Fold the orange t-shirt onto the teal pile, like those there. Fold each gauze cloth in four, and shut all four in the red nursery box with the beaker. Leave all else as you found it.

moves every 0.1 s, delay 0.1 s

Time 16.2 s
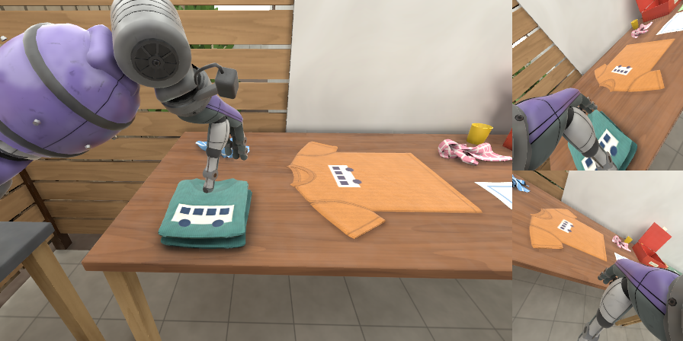C530 R596561294500600500536500593096t515488623i521606624m504606625r487607622e618551214 L486550340500600500464500407096t515512623i521394624m504394625r487393622e412537303 E522530

hold
E490499
E466497
E432494
E400491
E380489
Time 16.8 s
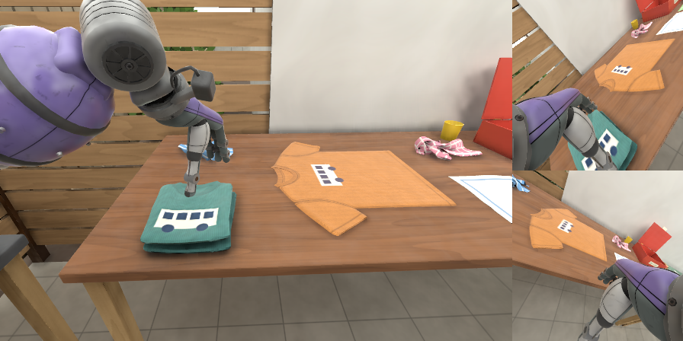C529 R589562304500600500526500597096t515488623i521606624m504606625r487607622e619551226 L474550338500600500474500403096t515512623i521394624m504394625r487393622e404537293 E516529

E378488
E396490
E429493
hold
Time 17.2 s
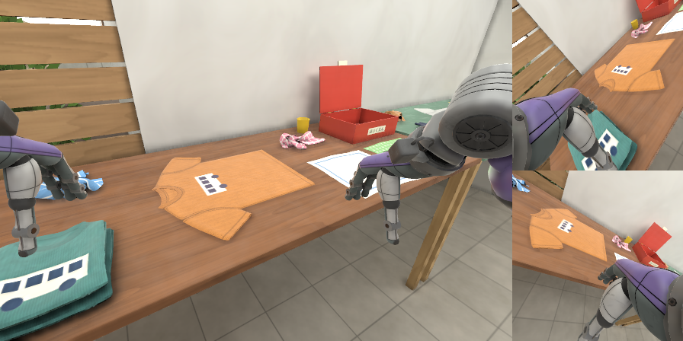C527 R542563336500600500477500597096t515488623i521606624m504606625r487607622e605552282 L426551312500600500523500403096t515512623i521394624m504394625r487393622e384538240 E488527

hold
hold
hold
hold
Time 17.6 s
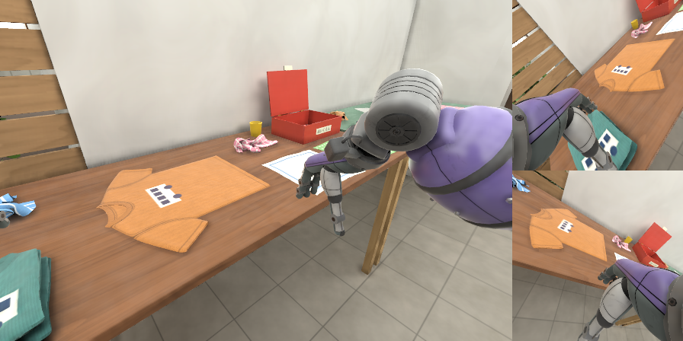C526 R527563340500600500465500594096t515488623i521606624m504606625r487607622e597553295 L415552302500600500535500406096t515512623i521394624m504394625r487393622e384538225 E480526

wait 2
E510501
E533504
E565508
E599512
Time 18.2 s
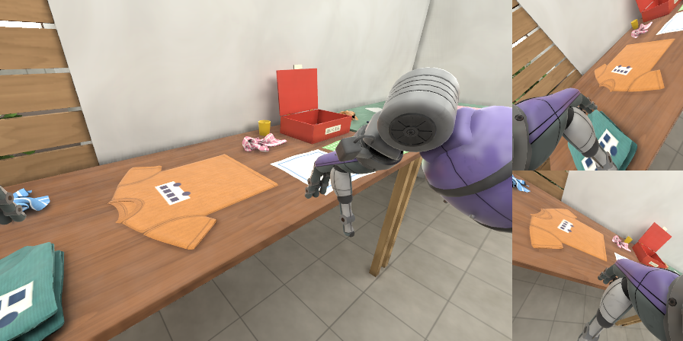C526 R531563339500600500468500595096t515488623i521606624m504606625r487607622e599553291 L418552305500600500532500405096t515512623i521394624m504394625r487393622e384538229 E482526

E627515
E646518
E655519
E652518
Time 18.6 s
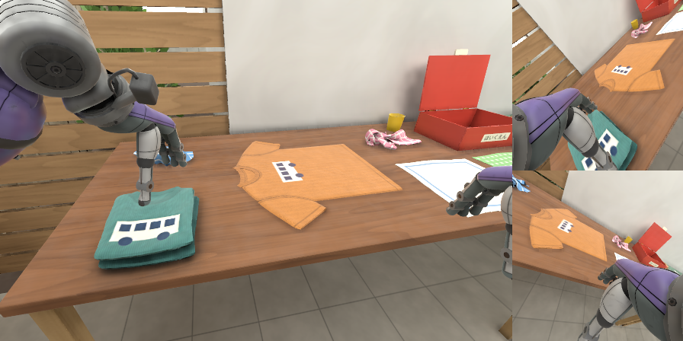C529 R579562314500600500514500599096t515488623i521606624m504606625r487607622e618551240 L462550334500600500486500401096t515512623i521394624m504394625r487393622e397537282 E509529

E637516
E613513
E579509
hold
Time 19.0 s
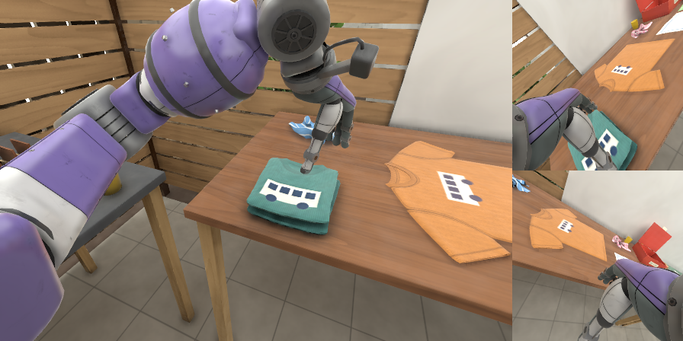C534 R615560250500600500571500571096t515488623i521606624m504606625r487607622e602550167 L533549336500600500429500429096t515512623i521394624m504394625r487393622e451535333 E546534

hold
hold
hold
hold
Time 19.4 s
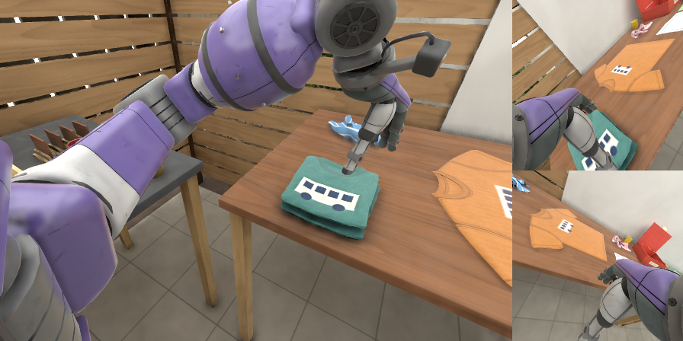C534 R617559238500600500578500563096t515488623i521606624m504606625r487607622e596549157 L544548332500600500422500437096t515512623i521394624m504394625r487393622e462535338 E552534

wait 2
E493504
E472517
E440537
E405558
E379574
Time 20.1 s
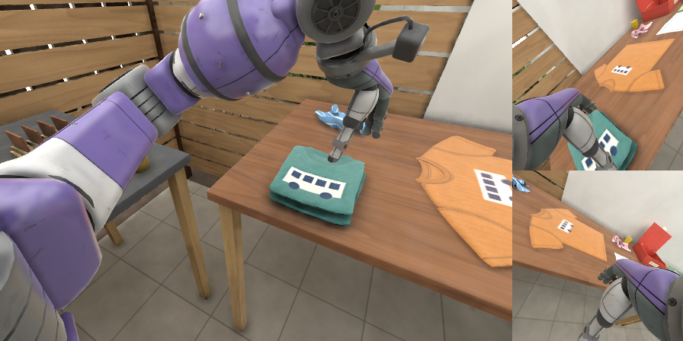C538 R616558249500600500572500570096t515488623i521606624m504606625r487607622e602548166 L535547336500600500428500430096t515512623i521394624m504394625r487393622e452534334 E547537

E365583
E368581
E386570
E417550
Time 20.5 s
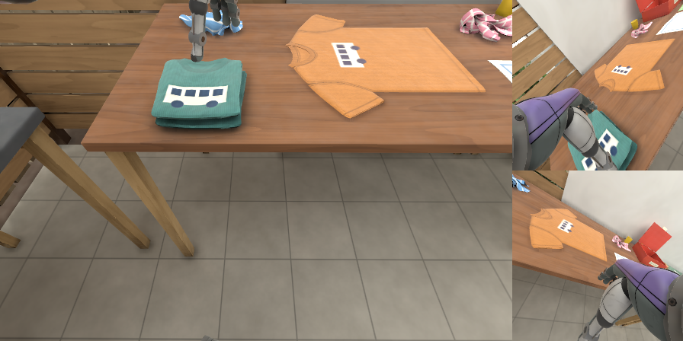C556 R590552307500600500527500596096t515488623i521606624m504606625r487607622e619542229 L476541343500600500473500404096t515512623i521394624m504394625r487393622e405527300 E517556

hold
hold
hold
hold
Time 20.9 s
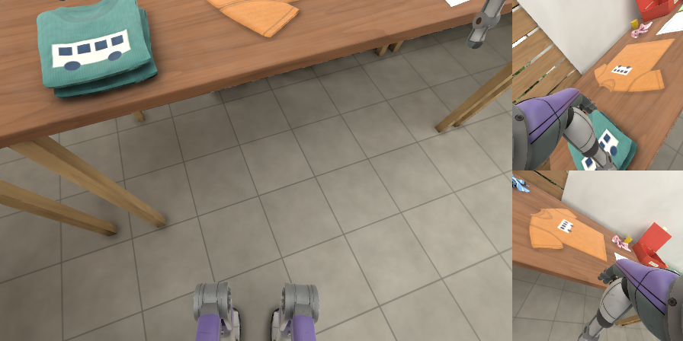C566 R565549332500600500500500600096t515488623i521606624m504606625r487607622e615539265 L446538335500600500501500400096t515512623i521394624m504394625r487393622e390524274 E500566

hold
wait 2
B501499500
B503497502
B506493505
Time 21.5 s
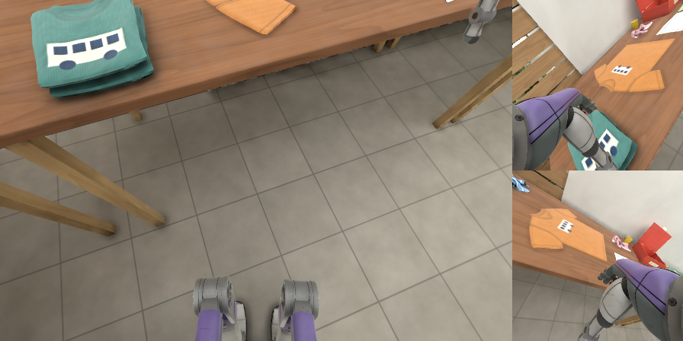C566 R565549332500600500499500600096t515488623i521606624m504606625r487607622e615539266 L446538334500600500501500400096t515512623i521394624m504394625r487393622e390524273 E500566

B509489507
B513485509
B517481512
B520477514
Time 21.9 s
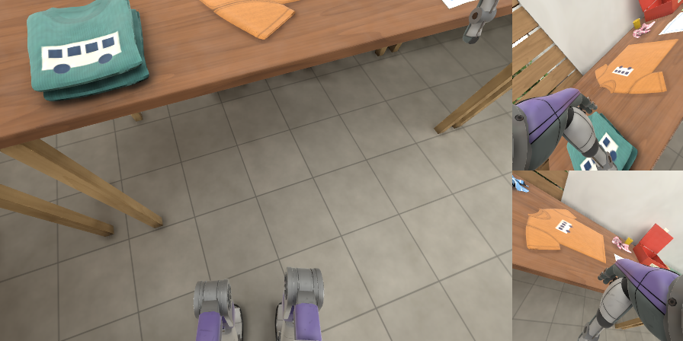C566 R565549333500600500499500600096t515488623i521606624m504606625r487607622e615539266 L446538334500600500501500400096t515512623i521394624m504394625r487393622e390524273 E500566

B523474517
B525471518
B528469520
B530466521
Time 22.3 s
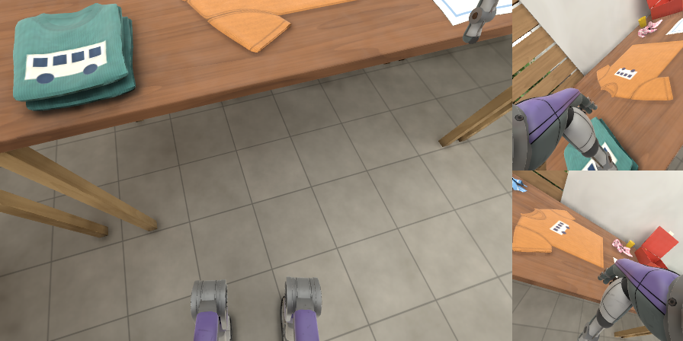C566 R565549333500600500499500600096t515488623i521606624m504606625r487607622e613539264 L446538334500600500501500400096t515512623i521394624m504394625r487393622e389524272 E500566

B531465522
B533463524
B534461525
B535460525
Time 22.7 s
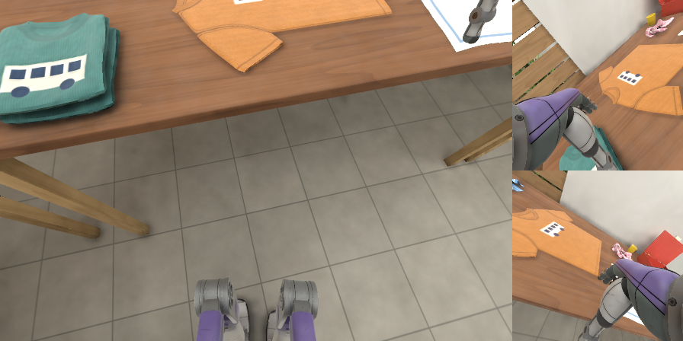C566 R565549333500600500499500600096t515488623i521606624m504606625r487607622e613539263 L446538334500600500501500400096t515512623i521394624m504394625r487393622e389524272 E500566

B536460525
B535461525
B535461525
B534462525
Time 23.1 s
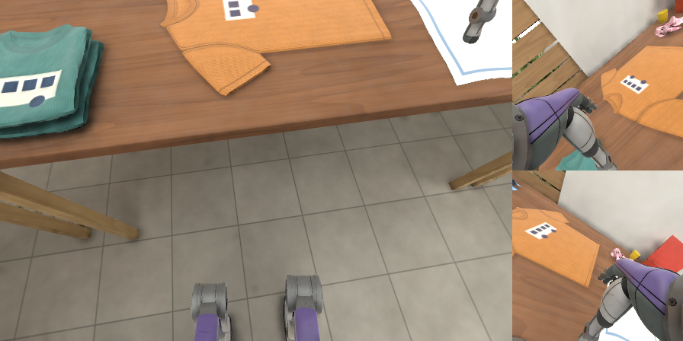C566 R565549332500600500499500600096t515488623i521606624m504606625r487607622e613539263 L446538334500600500501500400096t515512623i521394624m504394625r487393622e389524272 E500566

B534463524
B532464523
B529467521
B527469520
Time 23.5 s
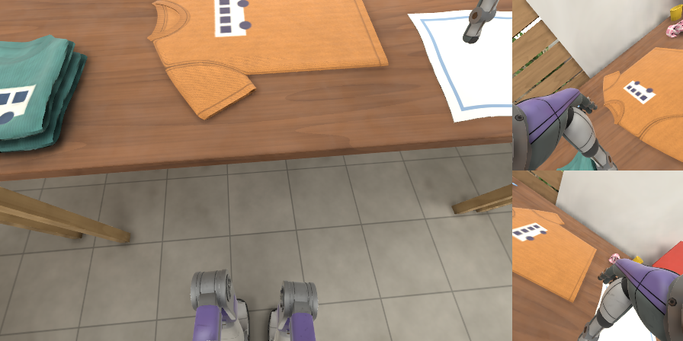C566 R564549332500600500499500600096t515488623i521606624m504606625r487607622e614539266 L446538334500600500501500400096t515512623i521394624m504394625r487393622e390524273 E500566

B525472518
B523474516
B519478514
B516481511
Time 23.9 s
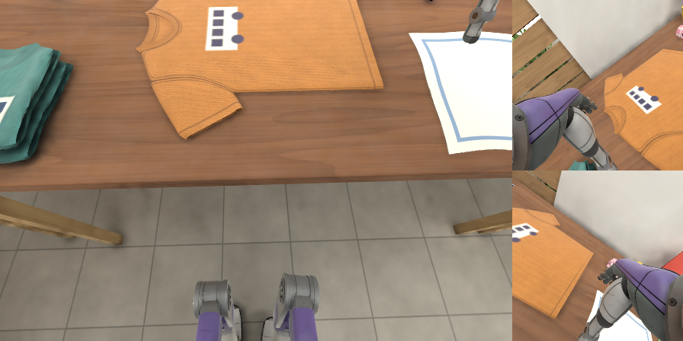C566 R564549332500600500499500600096t515488623i521606624m504606625r487607622e613539264 L446538334500600500501500400096t515512623i521394624m504394625r487393622e389524272 E500566

B513485509
B509489507
B506494505
hold
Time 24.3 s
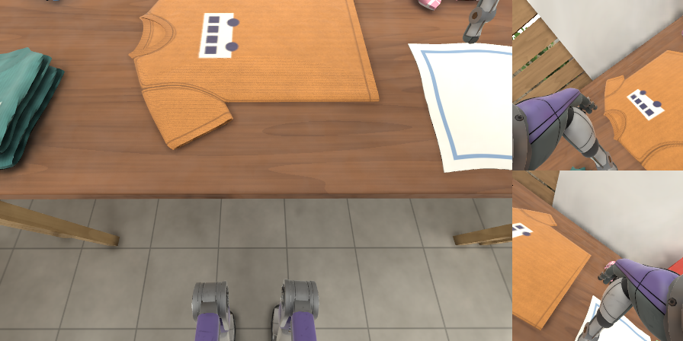C566 R564549332500600500499500600096t515488623i521606624m504606625r487607622e614538265 L446538334500600500501500400096t515512623i521394624m504394625r487393622e389524272 E500566

hold
hold
hold
hold
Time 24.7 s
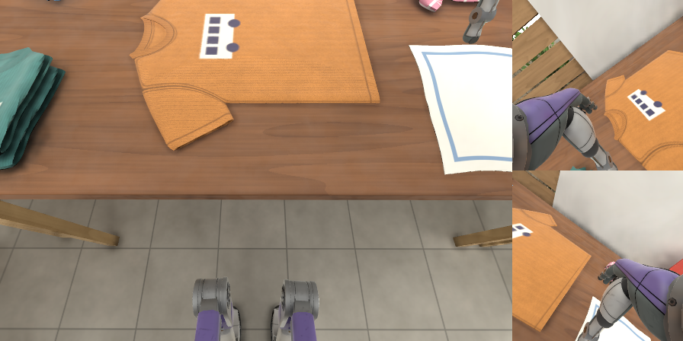C566 R565549332500600500499500600096t515488623i521606624m504606625r487607622e614539266 L446538334500600500501500400096t515512623i521394624m504394625r487393622e390524273 E500566

hold
E500498
E500481
E500451
E500419
E500400
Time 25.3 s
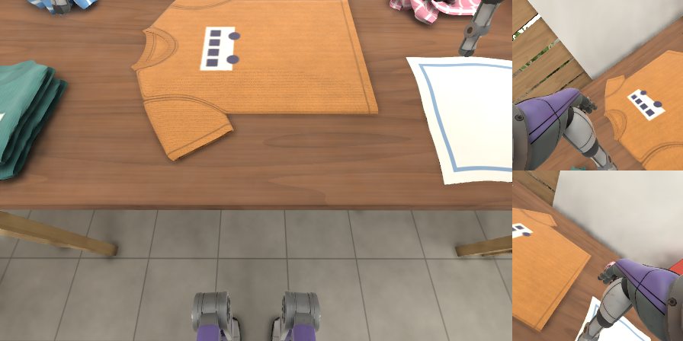C562 R565550331500600500499500600096t515488623i521606624m504606625r487607622e615540265 L446539333500600500501500400096t515512623i521394624m504394625r487393622e390525272 E500562

E500400
E500423
hold
hold
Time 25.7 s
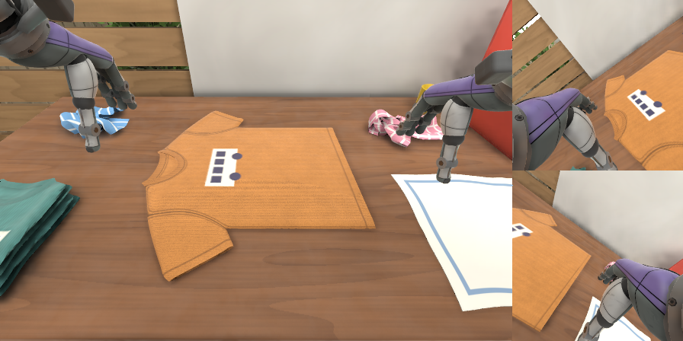C540 R565558326500600500499500600096t515488623i521606624m504606625r487607622e615547259 L446546328500600500501500400096t515512623i521394624m504394625r487393622e390533266 E500539

hold
hold
hold
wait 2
R496502499t500505501i500495501m500494500r500495500 L502503498t500495501i500505501m500506500r500506500
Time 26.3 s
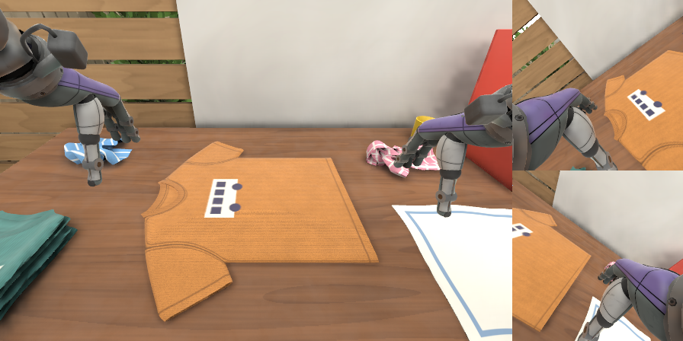C536 R565559325500600500499500600096t515488623i521606624m504606625r487607622e615549259 L446548327500600500501500400096t515512623i521394624m504394625r487393622e390534266 E500535

R491505497t500511501i500489501m500489500r500489500 L505507495t500489501i500511501m500511500r500511500
R484509496t500511501i500488501m500488500r500488500 L507512492t500489501i500512501m500512500r500512500
R480511495t500512500i500488500m500488500r500488500 L509515490t500487500i500512500m500512500r500512500
R479512495t500512500i500489500m500488500r500488500 L509517490t500488500i500511500m500512500r500512500
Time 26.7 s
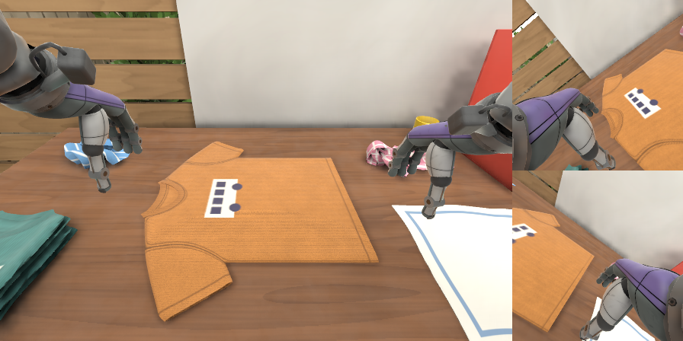C536 R560562324500600500499500600081t515499624i521594626m504595625r488595622e614550260 L448551325500600500501500400081t515501624i521406626m504405625r488405622e390536265 E500535

R480512495t500512500i500489500m500488500r500488500 L510517490t500488500i500511500m500512500r500512500
R482513495t500513500i500489500m500488500r500488500 L509518491t500487500i500511500m500512500r500512500
R483513495t500512500i500488500m500488500r500488500 L508518492t500488500i500512500m500512500r500512500
R485513496t500510500i500490500m500489500r500490500 L507519493t500490500i500511500m500511500r500510500
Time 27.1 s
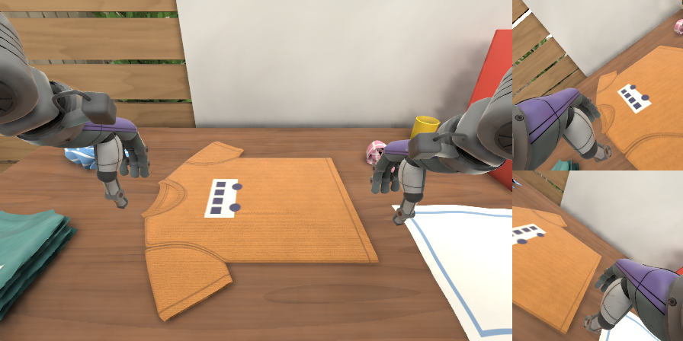C536 R552567322500600500499500600052t515513624i521580626m504580625r488581622e610553263 L452559321500600500501500400051t515486624i521420626m504420625r488420622e389539265 E500535

R487513497t500502500i500494500m500495500r500495500 L507519494t500498500i500505500m500505500r500505500
R490514497t500502500i500497500m500497500r500497500 L506519495t500498500i500503500m500503500r500503500
R492513497t500499500 L505519497t500501500
R494513498t500506499i500496499m500498499 L503519498t500494499i500505499m500502499
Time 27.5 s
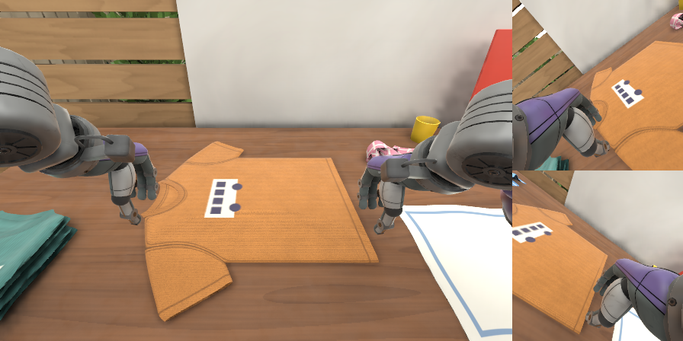C536 R547572320500600500499500600038t515519624i521572626m504572625r488573622e608556265 L454566319500600500501500400038t515481624i521428626m504428625r488427622e389542264 E500535

R495513498t500502500i500499500m500499500 L503520498t500498500i500501500m500501500
R496514498t500504500i500498500m500498500 L502520499t500496500i500502500m500501500
R497514498t500500501i500502500m500500501 L503521499t500500501i500498500m500500501e498506496
R498514499 L502522499
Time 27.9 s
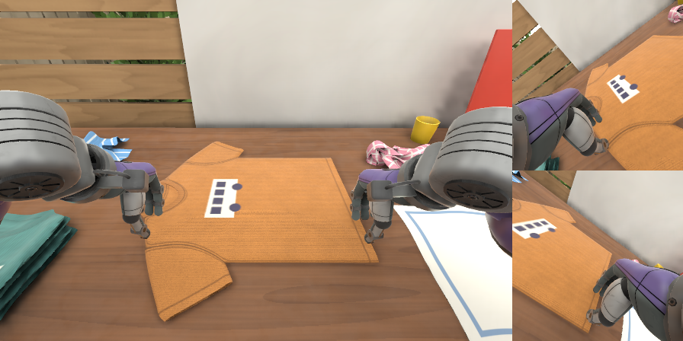C536 R545578320500600500499500600032t515523624i521570625m504571625r488572622e608559264 L456575318500600500501500400032t515477624i521430625m504429625r488428622e389546263 E500535

R498513499t500499500m500501500 L501521499t500501500
R499511500 L500517500
R500508500 L500512500
hold
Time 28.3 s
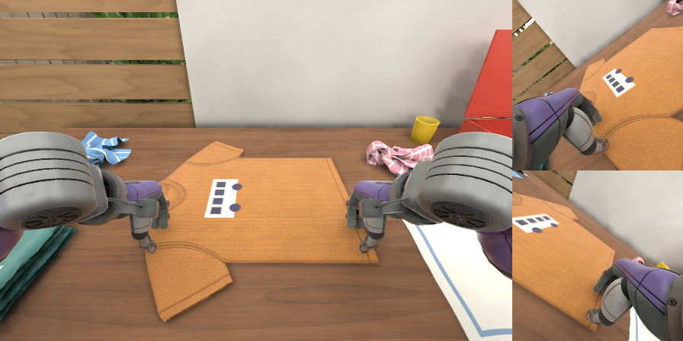C536 R544583319500600500499500600034t515522625i521571625m504571625r488572622e608561262 L456583318500600500501500400034t515478625i521429625m504429626r488428622e389549261 E500535

L500502500
hold
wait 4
R500502500 L500501500
R500503500 L500502500
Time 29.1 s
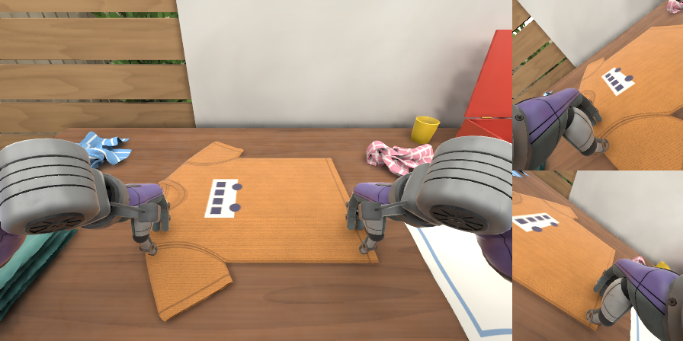C536 R544584319500600500499500600034t515522624i521571625m504571625r488572622e608561262 L456584318500600500501500400034t515478624i521429625m504429626r488428622e389549261 E500535

R500505500 L500505500
R500506501 L501506500
R501507501 L501507500
R501507500 L500507501
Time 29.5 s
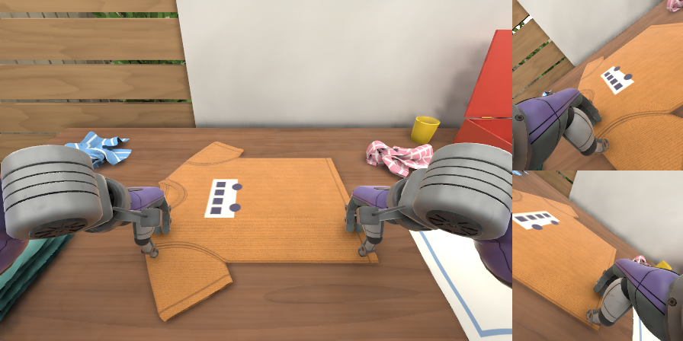C536 R544586320500600500499500600034t515522624i521572625m504571625r488572622e608562261 L456586318500600500501500400034t515478624i521429625m504429626r488428622e389550261 E500535

R501507500 L500507501
R500507500 L500507500
R500505500 L500506500
R500504500 L500504500
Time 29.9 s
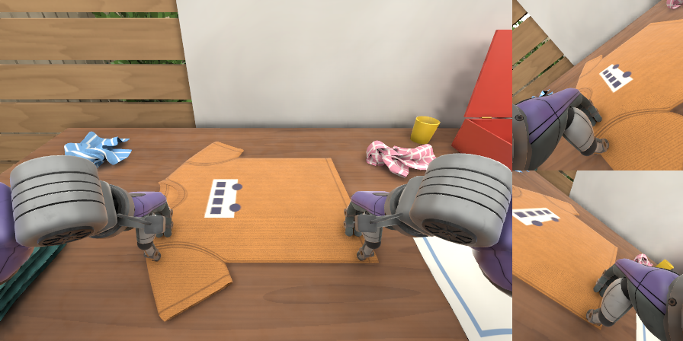C536 R545588320500600500499500600034t515522624i521571625m504571625r488572622e609563260 L456588318500600500501500400034t515478624i521429625m504429626r488428622e389551261 E500535

Lm500499500
hold
Rt500501500i500500501
Li500499501
Rt500503500i500499500m500498500r500497500 Lt500497500i500501501m500502500r500503500
Rt500505500i500495500m500496500r500495500 Lt500495500i500504500m500505500r500505500
R501503500t500505500i500494500m500495500r500495500 Li500506500r500505500
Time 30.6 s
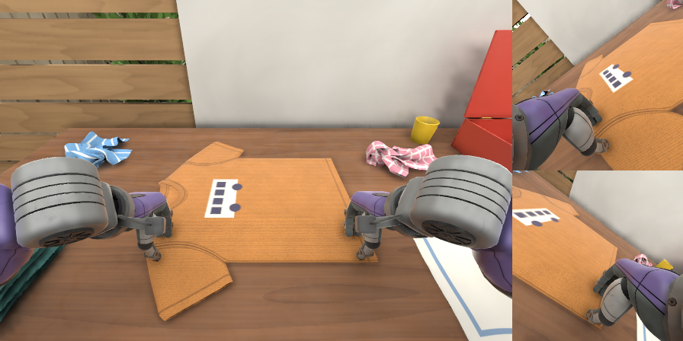C536 R545589320500600501499499600032t515523624i521571625m504570625r488571622e609563260 L456588318500600501501501400032t515477624i521430626m504430625r488429622e389552261 E500535

Rt500505500i500495500r500495500 Lt500495500i500506500m500505500r500505500
Rt500505500i500494500m500495500r500495500 Lt500495500i500505500m500505500r500505500
R500503500t500505500i500494500m500495500r500495500 Lt500495500i500506500m500505500r500505500
Rt500505500r500495500 L500503499t500495500i500506500m500505500r500505500
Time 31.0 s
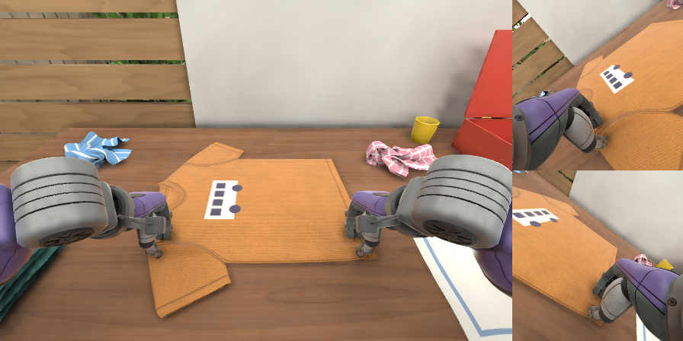C536 R545588320500600501499499600021t515528625i521565626m504565625r488564622e609563260 L456588319500600501501501400021t515472625i521435626m504436625r488436622e389552261 E500535

Rt500505500i500494500m500495500r500495500 Lt500495500i500506500m500505500r500505500
R500503499t500505500i500494500m500495500r500495500 Lt500495500i500507500m500505500r500505500
Rt500505500i500493500m500495500r500495500 Lt500495500i500507500m500505500r500505500
Rt500505500i500492499m500495500r500494500 Lt500495500i500507500m500505500r500505500
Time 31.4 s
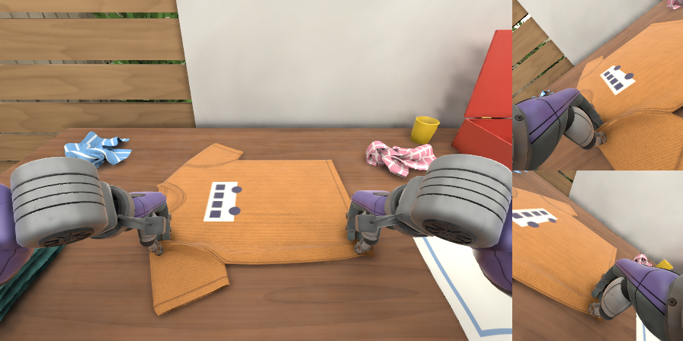C536 R545588320500600501499499600010t515534625i521559626m504559625r488558622e609563260 L456588318500600501501501400009t515466625i521442626m504442625r488442622e389552261 E500535

Rt500505500i500492499m500495500r500494500 Lt500495500i500508499m500505500r500505500
Rt500506500i500492499m500495500r500494500 Lt500494500i500508498m500505500r500505500
Rt500506500i500493499m500495500r500494500 Lt499493500i500507498m500505500r500505500
Rt499508499i500498499m500495500r500495500 Li500504499m500506500r500506500
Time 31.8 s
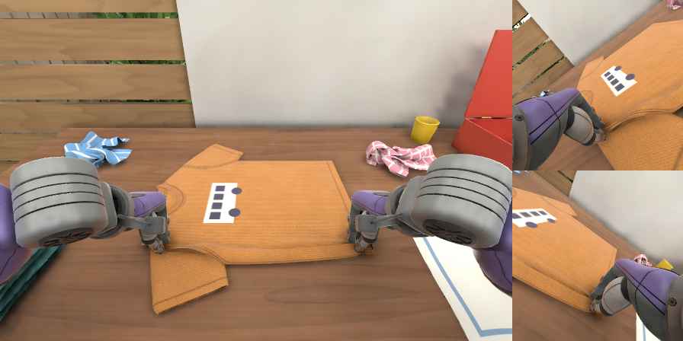C536 R545588320500600501499499600001t516537625i521554627m504554626r487551622e609563260 L456588318500600501501501400001t516463626i521448626m504446626r488448622e389552261 E500535

Rt499504499m500494500 Lt500494498m500502499
Rt499505498i499497498m500499499 Lt501478492i498513495m500507496
Rt501520492i498486495m500496497 Lt504463483i497522490m501511494
Rt504535483i498478491m501492494 Lt506454473i496528485m501515492
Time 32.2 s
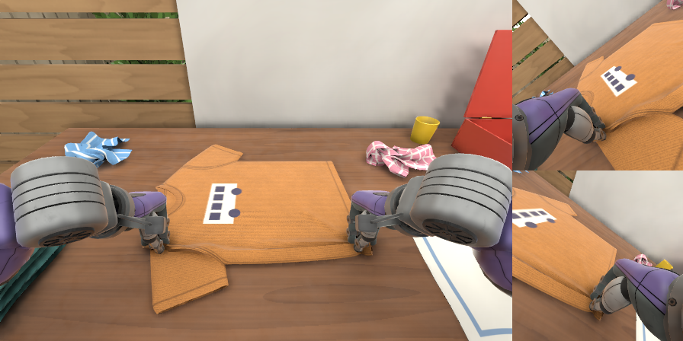C536 R545588320500600500499500600000t515538625i521553626m504551626r487547622e609563260 L456588318500600501501501400000t515462626i521448626m504447626r488453622e389552261 E500535

Rt506544475i497472487m501488493
Rt506542475i498473486
hold
hold
hold
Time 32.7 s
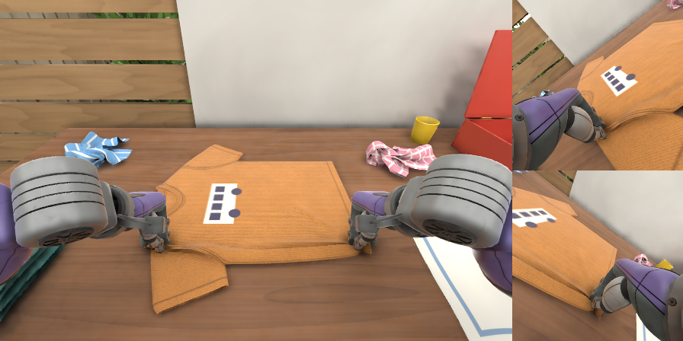C536 R545588320500600500499500600000t515542624i522551626m504551625r488547622e609563260 L456588318500600501501501400000t517462626i522448626m508447626r488453622e389552261 E500535

Rt506540476 L501503500
R500500501 L501500500
R500496501 L501496500
R501489501 L500489501
R501483500m501487493 L500483501
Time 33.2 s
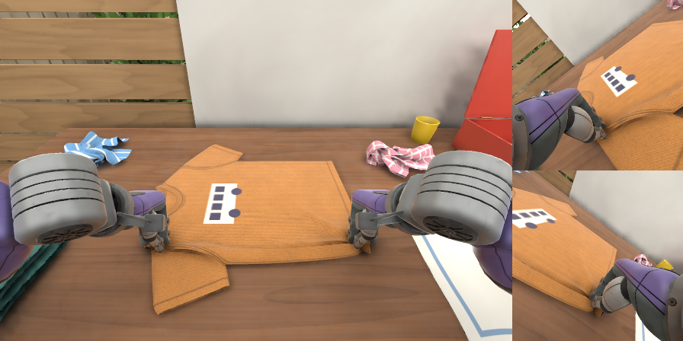C536 R545587320500600500499500600000t515543624i522551626m504551625r488547622e608563260 L456587318500600500501500400000t517462626i522448626m508447626r488453622e389551261 E500535

R500480500i496473486 L500480501
R499481500 L500481501
R500481501 L500481501
R500481501501500500500 L500481501e500489504
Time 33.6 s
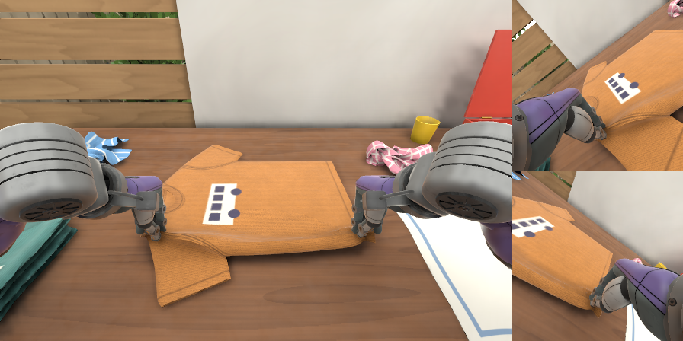C536 R545580320500600500499500600000t516543624i522551626m507552626r488547622e608560263 L456580319500600500501500400000t517462626i522448626m508447626r488453622e389549262 E500535

R500481501502500500500 L500481501502500500500
R500481500502500500500 L500481501503500500500
R500481500503500500500 L500481500503500500500
R499481500504500500500 L500481501503500500500
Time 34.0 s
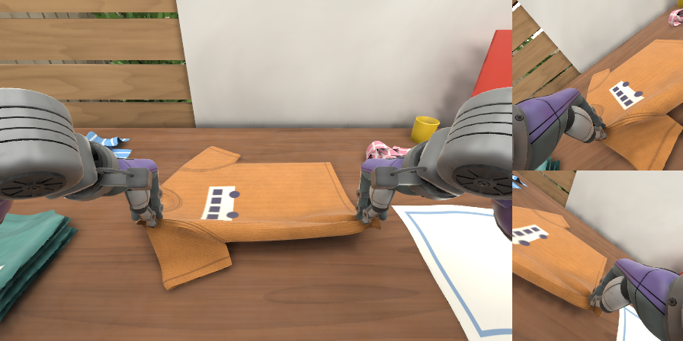C536 R545571320500600503499497600000t516543624i522551626m507552626r488547622e607557265 L456571319500600503501503400000t517462626i522448626m508447626r488453622e390545264 E500535

R500481500504500500500e497497506 L500481500504500500500
R500481500504500500500e498496505 L501482500504500500500
R500485500504500500500e500493503 L500485500504500500500
R499490500503500500500e502491501 L500489501503500500500
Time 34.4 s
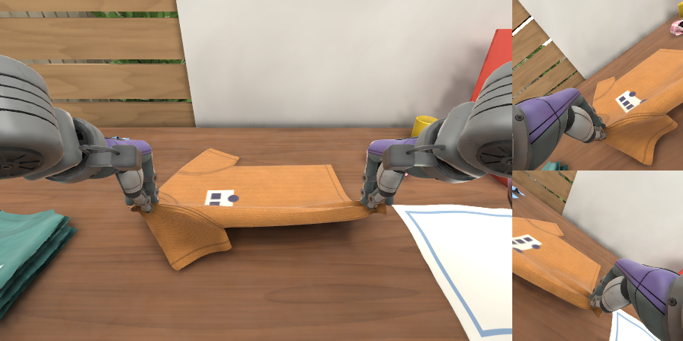C536 R545563320500600509499491600000t516543624i522551626m507552626r488547622e607555267 L457563319500600508501508400000t517462626i522448626m508447626r488453622e390542265 E500535

R499495500 L500495500
hold
hold
hold
hold
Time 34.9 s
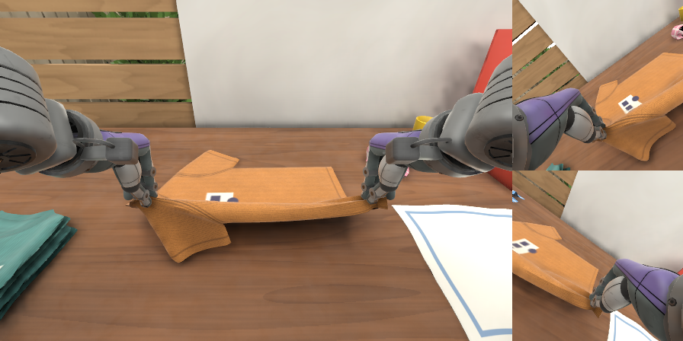C536 R544561320500599510499490599000t516543624i522551626m507552626r488547622e607552268 L457562319500599510501510401000t517462626i522448626m508447626r488453622e390541265 E500535

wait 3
R500495500501500500500 L500494500501500500500
R500488499503500500500 L500487499502500500500
R500478497504500500500e505483501 L500478497504500500500
R500472496505500500500e506476501 L500472496505500500500
R501469495505500500500e506473500 L500469495505500500500
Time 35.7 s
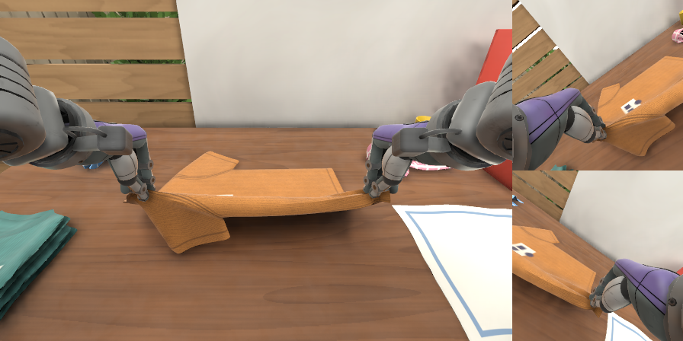C536 R544557320500599513499487599000t516543624i522551626m507552626r488547622e608549268 L457557319500599513501513401000t517461626i522448626m508447626r488453622e390540265 E500535

R500469494505500500500e505475500 L500468495506500500500
R500469494505500500500e504473499 L500469494506501500500
R500470493505500500500e504475498 L500470493505500500500
R500469493506500500500e504473496 L500470492505500500500
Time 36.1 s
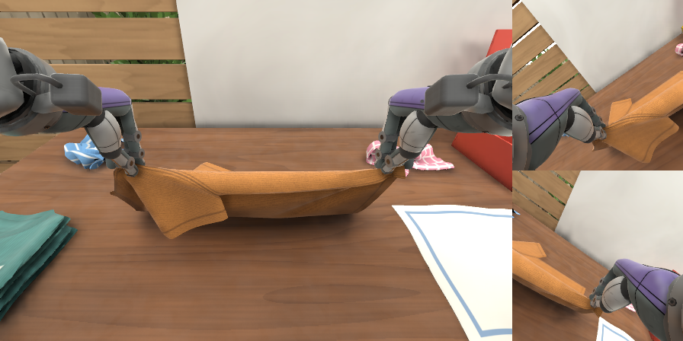C536 R545544318500598521499479598000t516543624i522551626m507552626r488547622e609539269 L457544317500598521501521402000t517461626i522448626m508447626r488453622e390534266 E500535

R500469493506500500500e502477497 L500470493505500500500e501482501
R500470492505500500500e501479498 L500470492505500501500e499477497
R500470492505500500500e501479496 L500470492505500500500e499476497
R500471492505500500500e503477495 L500471491505500500500e499479496
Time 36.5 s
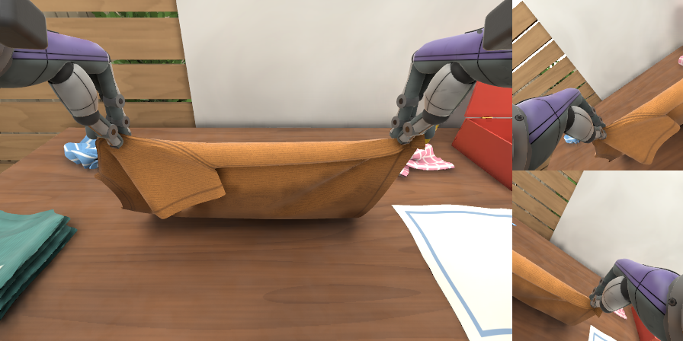C536 R545531315500596528499472596000t516543624i522551626m507552626r488547622e610529268 L457531314500596528501528404000t517461626i522448626m508446626r488453622e391527267 E500535

R500471491505500500500e502477492 L500471491506500500500e499479494
R500471490506500500500e501481494 L500471491506500500500e499480494
R500471490506500500500e501481493 L500471491505500500500e500480494
R500472489505499500500e501480492 L500472489505500500500e499480491
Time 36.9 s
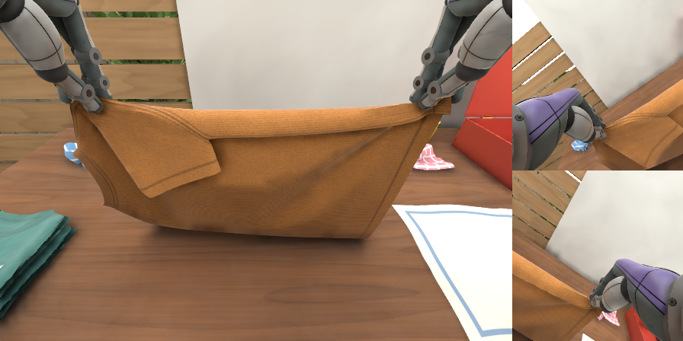C536 R545520312500594535499465594000t516543624i522551626m507552626r488547622e611519265 L457520311499594535501535406000t517461626i522448626m508446626r488453622e391518264 E500535

R500472488505500500500e500482493 L500472488506500500500e500481492
R500471487506500500500 L500472487506500500500
R500472487506500500500 L500472487505500500500
R500472486506500500500 L500472486505500500500
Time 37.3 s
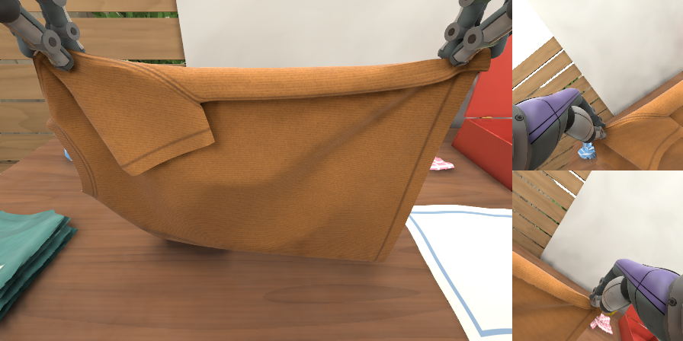C536 R545507307500590543499457590000t516544624i522551626m507552626r488547622e611512263 L457507307499590543501543410000t517461626i522448626m508446627r488453622e391510262 E500535

R500473485505500500500 L500472485505500500500
R500473484505500500500 L500473484505500500500
R500472484505500500500 L500473484506500500500
R500473483506500500500 L500473483506500500500
